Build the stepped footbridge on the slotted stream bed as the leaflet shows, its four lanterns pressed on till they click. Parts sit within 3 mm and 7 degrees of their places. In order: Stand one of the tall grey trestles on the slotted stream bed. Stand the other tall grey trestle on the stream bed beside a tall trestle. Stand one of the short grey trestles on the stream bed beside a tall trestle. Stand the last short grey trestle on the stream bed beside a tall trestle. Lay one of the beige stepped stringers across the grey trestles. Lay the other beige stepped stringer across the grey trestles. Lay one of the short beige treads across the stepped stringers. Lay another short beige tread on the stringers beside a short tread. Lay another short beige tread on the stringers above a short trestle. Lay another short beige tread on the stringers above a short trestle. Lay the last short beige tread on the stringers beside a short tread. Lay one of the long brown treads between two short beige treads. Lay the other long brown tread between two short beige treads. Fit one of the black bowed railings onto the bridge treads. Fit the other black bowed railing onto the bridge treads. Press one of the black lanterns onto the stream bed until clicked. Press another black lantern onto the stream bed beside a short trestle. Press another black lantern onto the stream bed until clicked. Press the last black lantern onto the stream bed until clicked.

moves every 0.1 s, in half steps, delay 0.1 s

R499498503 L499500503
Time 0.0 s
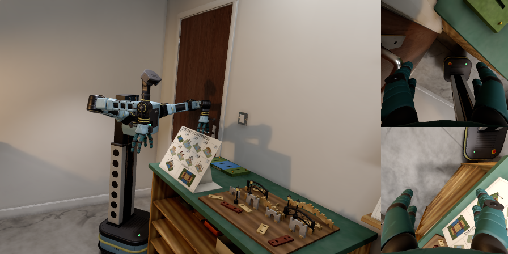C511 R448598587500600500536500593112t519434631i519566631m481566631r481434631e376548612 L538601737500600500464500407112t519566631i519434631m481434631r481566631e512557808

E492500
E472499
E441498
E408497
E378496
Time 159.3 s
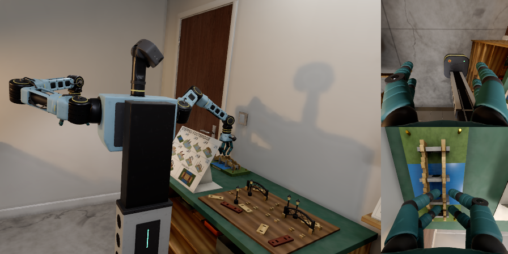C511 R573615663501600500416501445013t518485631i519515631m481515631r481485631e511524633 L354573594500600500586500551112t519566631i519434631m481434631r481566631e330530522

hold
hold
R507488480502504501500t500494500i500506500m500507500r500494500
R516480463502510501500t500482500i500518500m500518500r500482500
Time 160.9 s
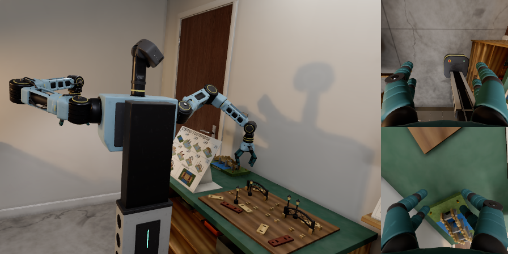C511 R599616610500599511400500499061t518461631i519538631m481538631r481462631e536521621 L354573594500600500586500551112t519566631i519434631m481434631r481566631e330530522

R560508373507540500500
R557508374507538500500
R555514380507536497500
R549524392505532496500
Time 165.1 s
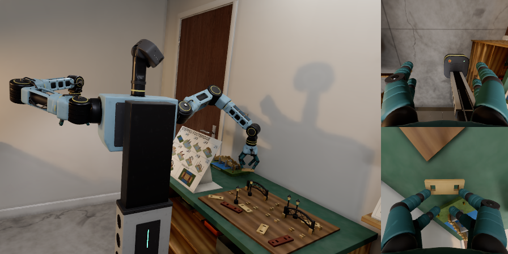C511 R598617616500599517400500499050t518467631i519534631m481516628r481484628e535519621 L354573594500600500586500551112t519566631i519434631m481434631r481566631e330530522

R438476633502464501500
R440476634502464501500
R441476632500464500500
R441476632500464500500
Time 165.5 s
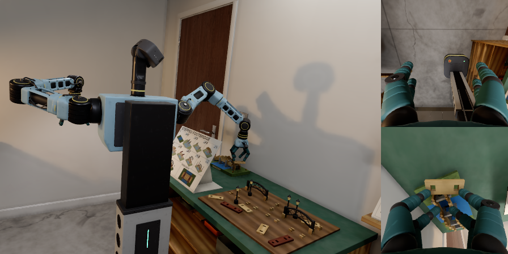C511 R588613638496599517402500479050t518467631i519534631m481516628r481484628e525516625 L354573594500600500586500551112t519566631i519434631m481434631r481566631e330530522

R440476631502464501500
R438478633502464501500
R442480628502466501500
R445488620502468501500
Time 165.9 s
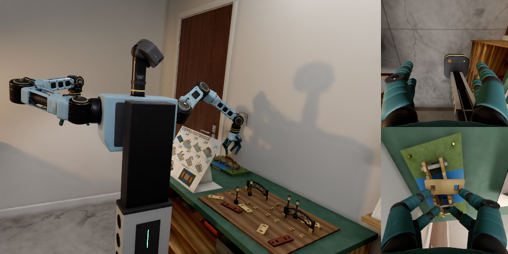C511 R578609660493599515409500459050t518467631i519534631m481516628r481484628e519518629 L354573594500600500586500551112t519566631i519434631m481434631r481566631e330530522

R457506597502474501500
R468524570502480501500
R482534539
R491534516503494500500
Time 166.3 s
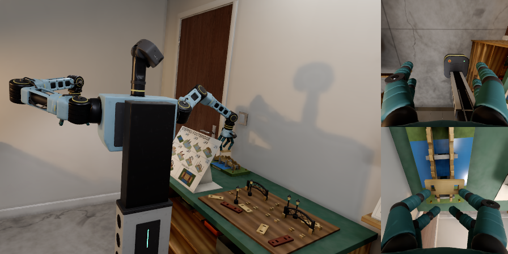C511 R571612677490599513416499446050t518467631i519534631m481516628r481484628e518524631 L354573594500600500586500551112t519566631i519434631m481434631r481566631e329530522

R498526503
R498520499
hold
R500506497
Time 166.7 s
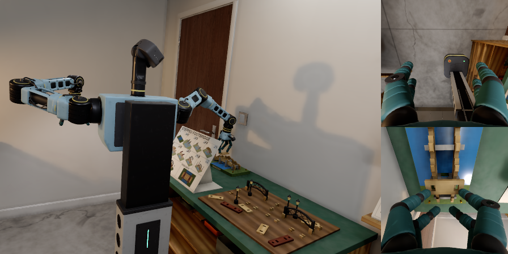C511 R570616678490598514416500445050t518467631i519534631m481516628r481484628e519527632 L354573594500600500586500551112t519566631i519434631m481434631r481566631e329530522

hold
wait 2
R498498496
R498502496498500499500
R498508496
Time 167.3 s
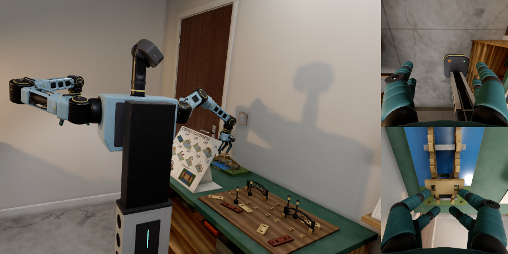C511 R570616678490598514416500445050t518467631i519534631m481516628r481484628e519527632 L354573594500600500586500551112t519566631i519434631m481434631r481566631e330530522

R500512497497500500500
R500514497
R500512497
R498512496
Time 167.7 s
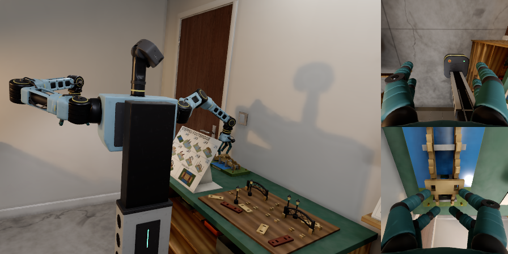C511 R570619677490599513416499445050t518467631i519534631m481516628r481484628e520529632 L354573594500600500586500551112t519566631i519434631m481434631r481566631e330530522

R500510497
R500508497
R500504497
hold
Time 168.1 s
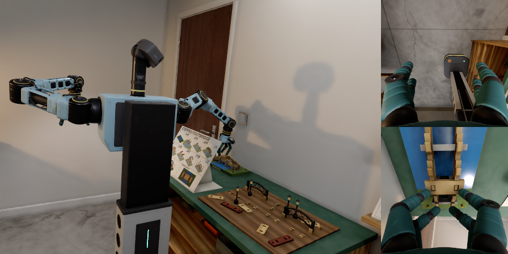C511 R570620677490599513416499445050t518467631i519534631m481516628r481484628e520530632 L354573594500600500586500551112t519566631i519434631m481434631r481566631e330530522

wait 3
Rt500508499i500485497m500504501r500496501
Rt500501500i500495499m500513503r500487503
Rt500495500i500504500m500521503r500479503
Rt500494500i500506500m500519502r500481502
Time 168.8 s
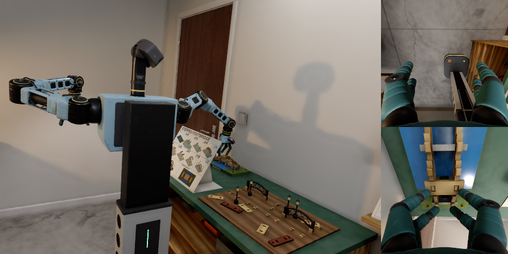C511 R570620677490599513416499445050t518467631i519533631m481523630r481477630e520530632 L354573594500600500586500551112t519566631i519434631m481434631r481566631e330530522

Rt501493500i500507500
R501500498500500500500t501494500i500506500
R500500497i500504500
R500498497t500499500i500503500
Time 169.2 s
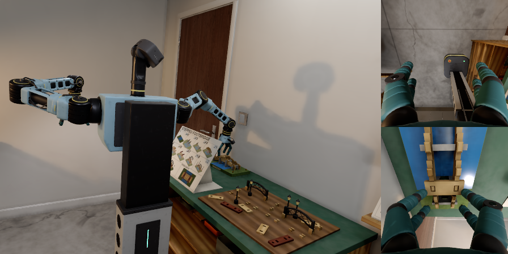C511 R570621677490599513416499445064t519459631i519539631m481538631r481462631e520530632 L354573594500600500586500551112t519566631i519434631m481434631r481566631e330530522

R500486497t500501500
R500470497t500502500
R500458497i500499500
R498452496i500498500
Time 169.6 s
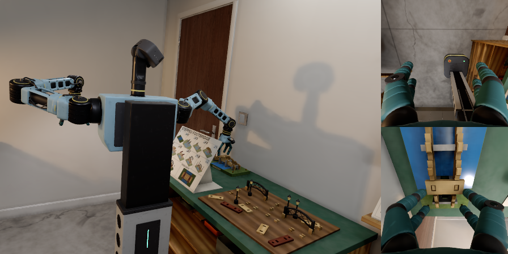C511 R570618677490599513416499445065t519460631i519541631m481539631r481462631e519528632 L354573594500600500586500551112t519566631i519434631m481434631r481566631e330530522

R498460496
R500470497
R500482497i500499500
hold
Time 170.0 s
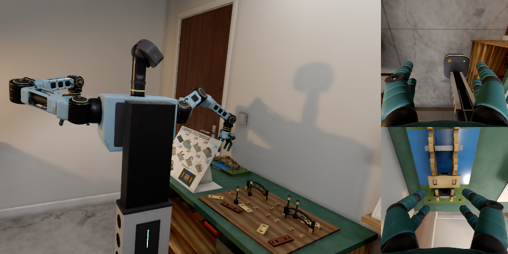C511 R570612677490599513416499445063t519460631i519540631m481539631r481462631e518525632 L354573594500600500586500551112t519566631i519434631m481434631r481566631e330530522

hold
hold
R504494473t500504500i500497500m500496500r500504500
R510492448t500512500i500488500m500488500r500512500
